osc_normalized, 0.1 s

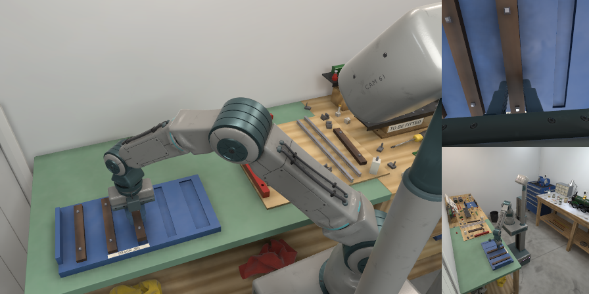R 456 430 55, 0 0 -100, -7 -100 0, 23. Camera -251 472 846, 72 -30 -63, -40 -92 -1

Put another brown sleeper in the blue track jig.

[0.002, 0.000, -0.026, -0.009, -0.002, -0.007, 1.00]
